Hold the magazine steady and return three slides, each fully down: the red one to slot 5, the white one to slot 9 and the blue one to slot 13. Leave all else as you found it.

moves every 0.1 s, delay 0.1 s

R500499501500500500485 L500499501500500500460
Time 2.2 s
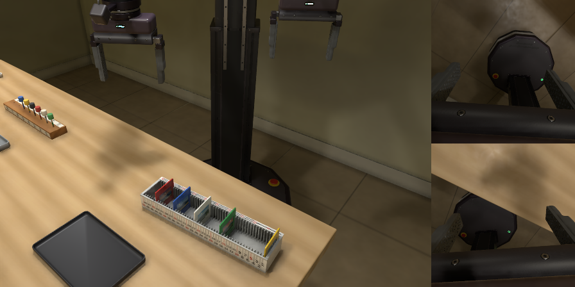C534 R459576420500600500401500510110e460526510 L548570435500600500401500511110e575523521

R500500499498498500500 L497500499499501500460
R500500495495496501500 L493500495498501501460
R499501491492493502500 L488501491497502501500
R499502488489490502500 L483502487496504501500
R500502487487489502500 L479503484496504502460
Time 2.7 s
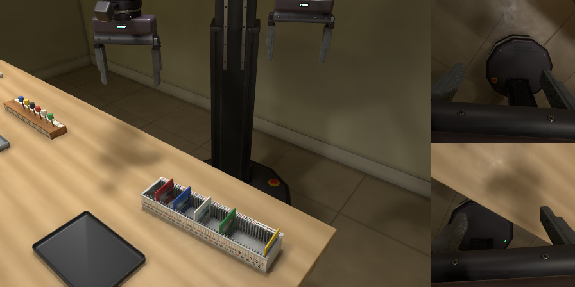C534 R459577417498600491400499502095e459527512 L544570432499600497401500513092e575524519

R501502486487489502500 L477503482495504502460
R501501487488489501500 L476502481494505502460
R501501490490490500500 L477502482494505502462
R500501491491492500500 L476502482494505502500
R501500492492492500500 L476502482495505502500
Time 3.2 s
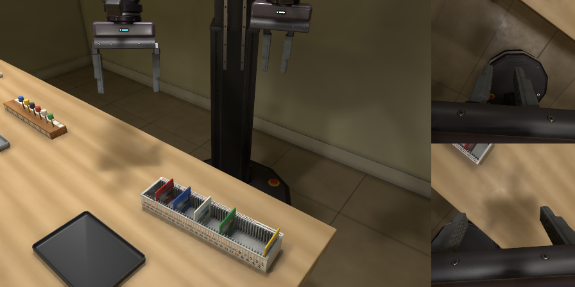C534 R459578410500595470402495483095e453526516 L531572421495599487403498522020e575526509

R502500491492491500500 L476502481495505503500
R502501489490489500500 L476502481494505503500
R501501489490488499500 L476502482494505502500
R502501491492489498500 L477502482495505502500
R502500492493491498500 L476502482495505502500
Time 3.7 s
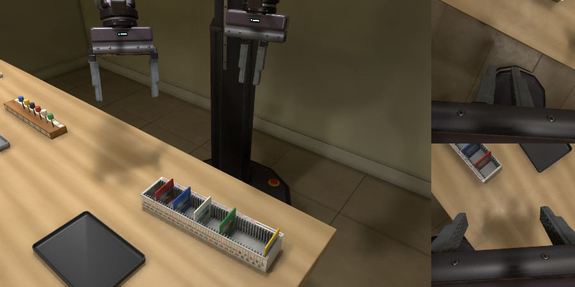C534 R460579404509589455407491465095e450526518 L517574410490597478405497532018e574526498

R502500491493491499500 L476502482494505503500
R502501491493489498500 L477502482494504503500
R503501490493487497500 L476502482494504502500
R503500490493488496500 L476502481494505502500
R502500492495490496500 L476502481495505502500
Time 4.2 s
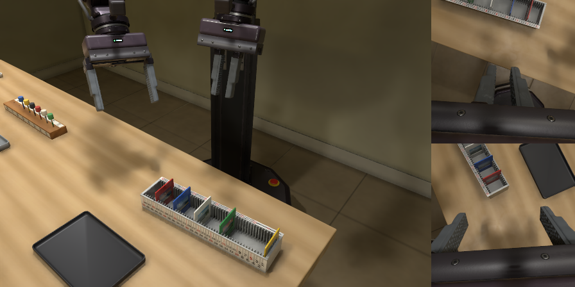C534 R461579398523582447416489447095e449526515 L504575400484594469409497540018e570526488

R503500494496490497500 L476501482495505502500
R503500493495490497500 L476501482494505503500
R503501492496489495500 L477502482494505503500
R504501491497487493500 L477501483494505502500
R504500490497486491500 L478501483495505502500
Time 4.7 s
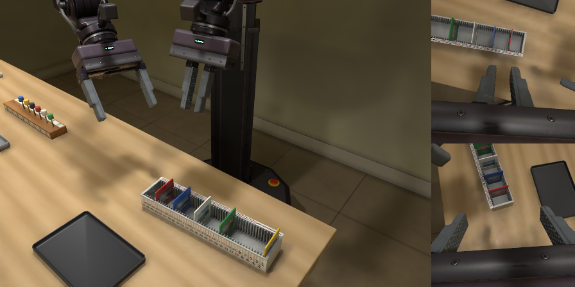C534 R462580393540574447427491432095e446525508 L490577389477590462413498549018e564523477

R504501491498486490500 L480501484495504502500
R504500492499488491500 L482501487496504502500
R504499494500490492500 L487500490497503501500
R503498498500494495500 L493499495497502501500
L498499499
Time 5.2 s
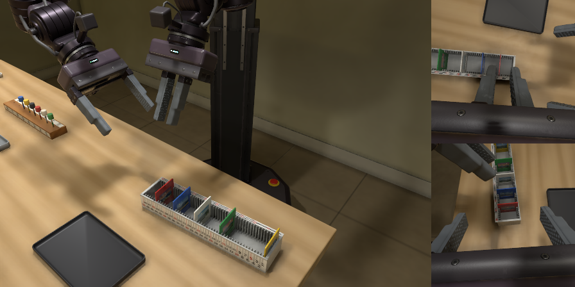C534 R464581388562565456443499418095e439520490 L480578381472586458417500555018e558519470

R502499502500499500500
R501499502
hold
hold
hold
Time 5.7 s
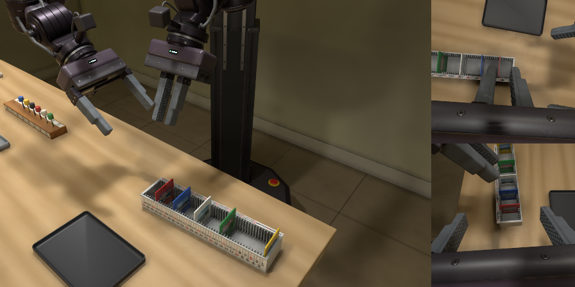C534 R464581388564564458445500417095e438520488 L479578381471586457417501556018e558519469

R502498501 L502498501
hold
hold
hold
hold
R501500501 L501500501
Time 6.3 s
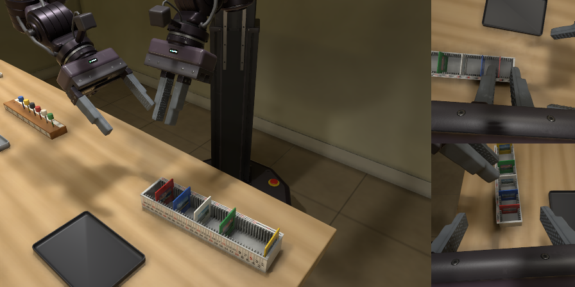C534 R464581388564564458445500417095e438520488 L480578381471586457417500556018e558519469

R501504501e501504497 L501504501e498503497
R501511501e501512497 L501511501e499511497
R501518501e500518497 L502518501e498518498
R501523500e499519496 L501523501e497519498
R501524501e499519496 L501524501e497519497
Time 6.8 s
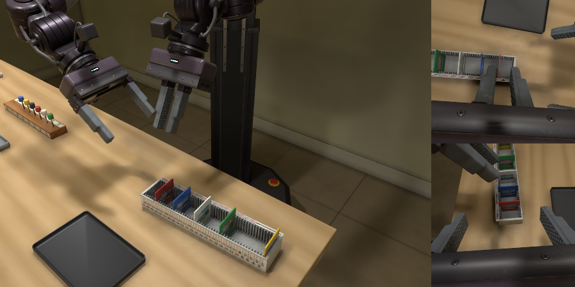C534 R464586388564564458445500417095e439525488 L480583381472586457417501556018e558524469

R501522501e500519497 L501522501e498519497
R501519501e500520498 L501519501e498519498
R501518501e500520498 L501519501e498519498
R501519502e499519498 L501519501e498519498
R501519501e499519498 L501519501e498519498
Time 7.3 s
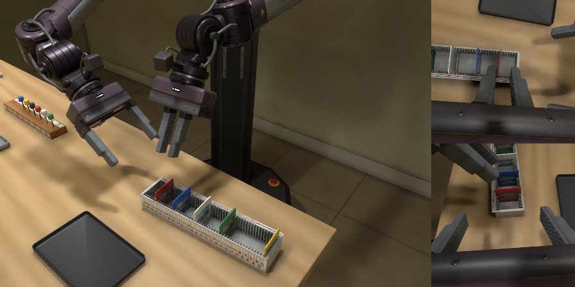C534 R464598388564564457445500417095e439536488 L480595381472586457417501556018e558535469

R501515501e500520498 L501515501e498519498
R501508501e500516499 L501508501e499515499
hold
hold
hold
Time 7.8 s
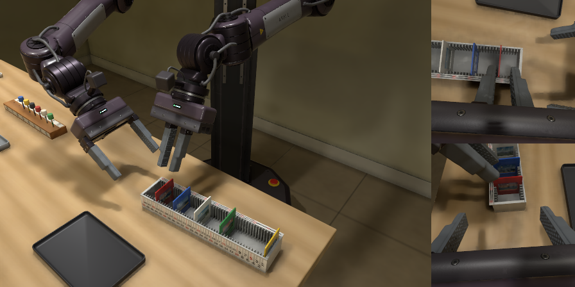C534 R464605388564564458445500417095e438545488 L479603381471586457417500556018e558544469

hold
hold
R503504498500500500490 L501501499
R506510495 L500502497
R511517490 L499503495
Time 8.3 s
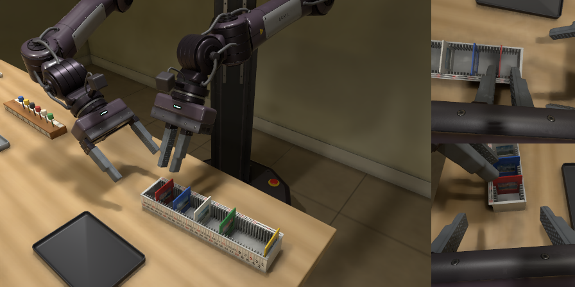C534 R464606388564564458445500417095e439545487 L480603380472586457417501556018e558544469

R514522487500501501500 L498503494
R515521488 L498504494
R515517489 L499504495
R512512492 L500502496
R509507496 L500501497
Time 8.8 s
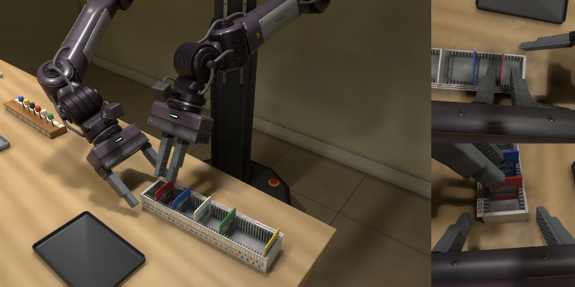C534 R472618380564564457444500417085e442541477 L478606377471586457417500556018e555542466

R505503499
hold
hold
R501498502500500500467 L501500501501500500500
hold
hold
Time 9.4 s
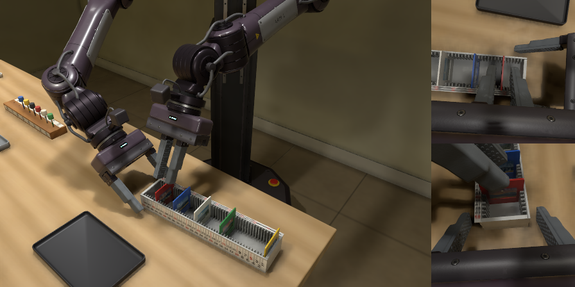C534 R474620380563564457444500417085e443540475 L478606376472586457417500556018e554541465

hold
hold
hold
hold
hold
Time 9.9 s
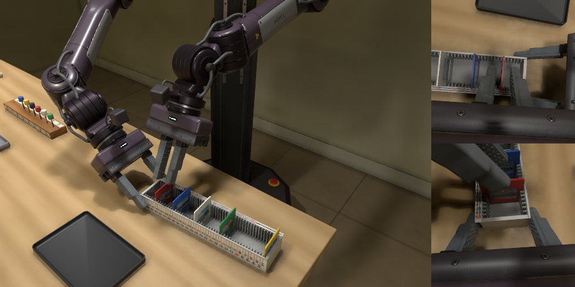C534 R473620380563564457444500417062e443540475 L478606376472586458417500556018e554541465

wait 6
L502498502
R502498502
hold
hold
hold
L500503500
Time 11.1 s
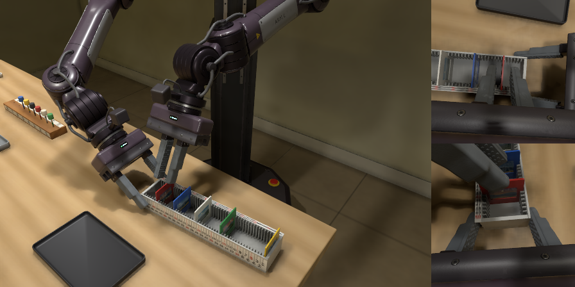C534 R474620380563565457444500417062e443540475 L478606376472586458417500556018e554541465

L500507499499499501500
L500509500
L501511501500500500500
L501509500
L501505500
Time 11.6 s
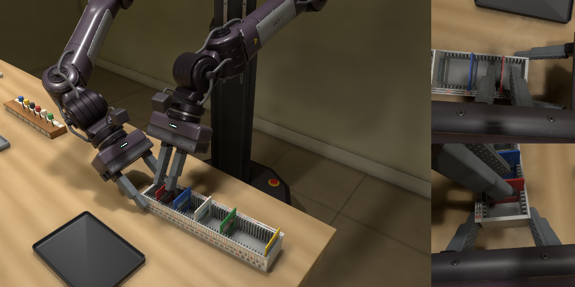C534 R474620380563565457444500417062e443540475 L478611375471586457417500555018e553540464

L501501501
hold
L501499501500500500482
L501499501
L501499501
hold
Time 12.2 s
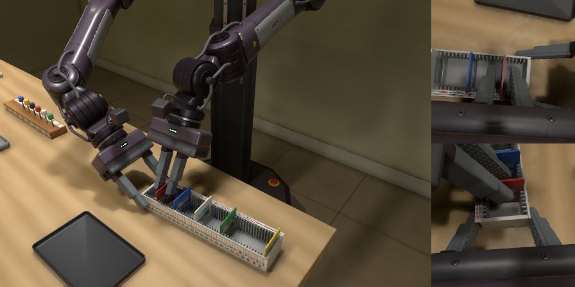C534 R474620380563565457444500417062e443540475 L478612375471586457417500555018e552540464

hold
hold
hold
hold
L501493501
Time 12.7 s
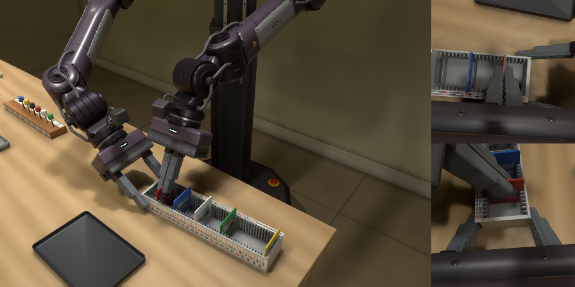C534 R474620380563565457444500417062e443540475 L478612375471586457417500555001e552540464

L501486501
L502479501
L503475501
L507473498
L513474493
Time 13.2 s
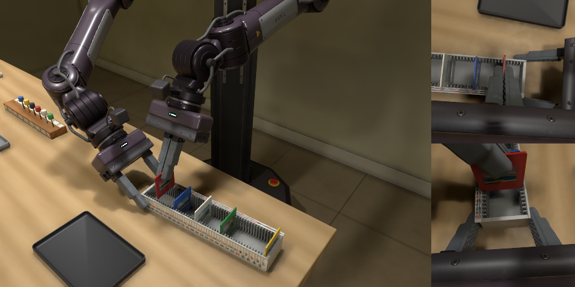C534 R474620380563565457444500417062e443540475 L478603375471586457417500555001e554541465

L524483485
L535493478
L540497475
L541498474
L540499475
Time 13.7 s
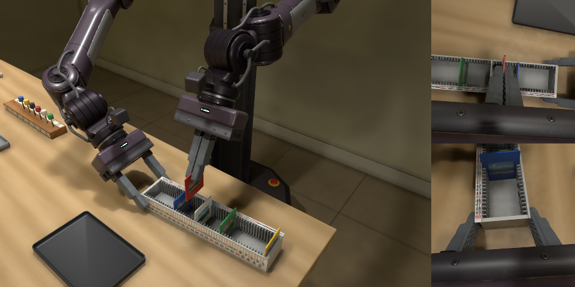C534 R474620380563565457444500417062e443540475 L492597366472586457417500555001e560541463

L540500476
L540499475
L538500476
L532506481
L523512487
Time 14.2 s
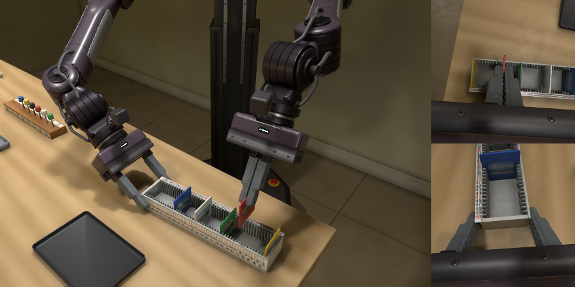C534 R474620380563565457444500417062e443540475 L514597351471586457417500555001e565537456

L513514494
L504511499
L501506502
L500501502
hold
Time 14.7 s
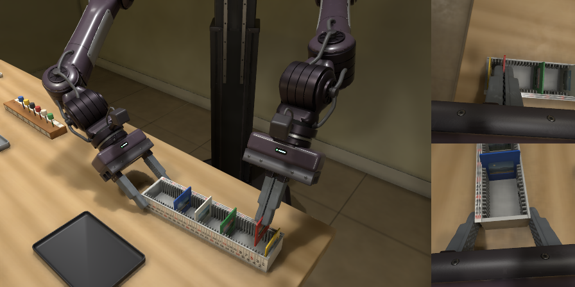C534 R474620380563565457444500417062e443540475 L520603347471586457417500555001e566535453

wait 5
L500498501
hold
hold
hold
L501500502
L500501501
L500502501
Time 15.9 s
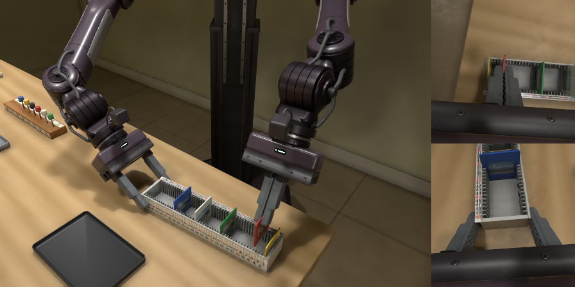C534 R474620380563565457444500417062e443540475 L520604347471586457417500555001e566535453

L500502501
L501504502
L501504502
L501501501499500500500
hold
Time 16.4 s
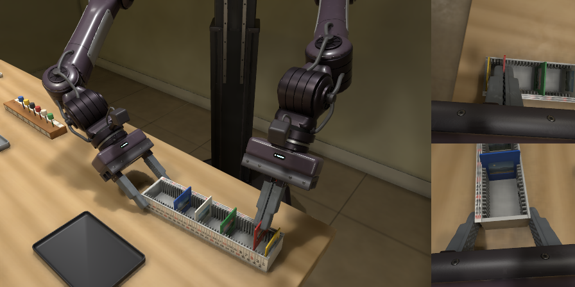C534 R474620380563565457444500417062e443540475 L520606347471586457417500555001e566534452

L501499502
hold
L501500502
L501503501
L501507501
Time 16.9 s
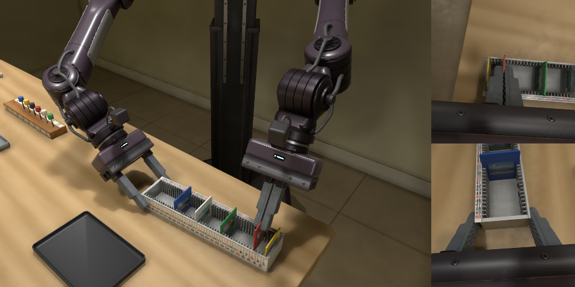C534 R474620380563565457444500417062e443540475 L520607347472585457417500555001e566534452

L500510502
L501511502
L501508502
L500504502500500500512
L500502502
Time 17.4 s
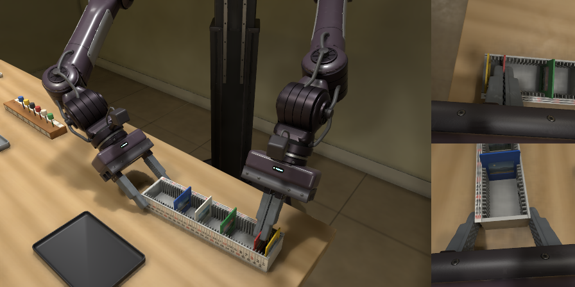C534 R474620380563565457444500417062e443540475 L520612347471585457417500555001e564532450

hold
hold
hold
hold
hold
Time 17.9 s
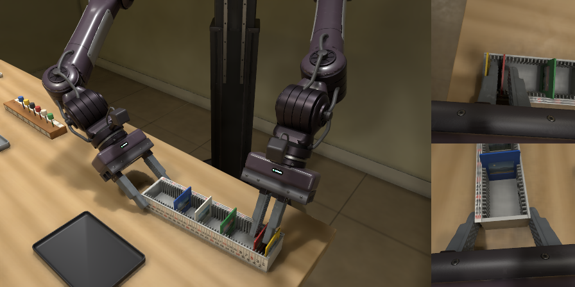C534 R474620380563565457444500417062e443540475 L520613347472586457417500555013e564532450

hold
hold
L501493502
L501487502
L501483502
L499482503500500500505
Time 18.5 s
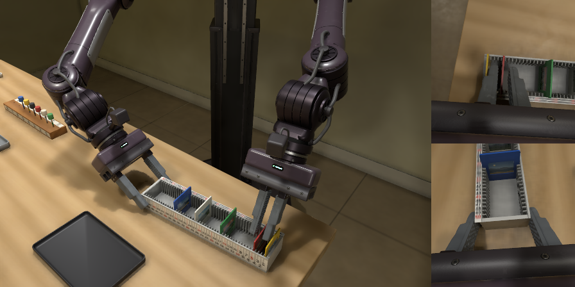C534 R474620380563565457444500417062e443540475 L520610347471586457417500555013e565533451

L490486509
L479492517
L469497523
L465500526
L466502525
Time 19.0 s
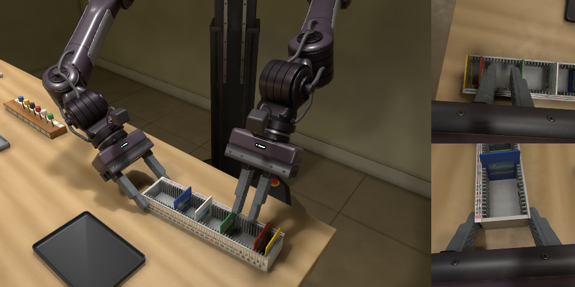C534 R474620380563565457444500417062e443540475 L511605353472586457417500555018e564538457

L471502522
L479501516
L487501511
L494500506
L499499503
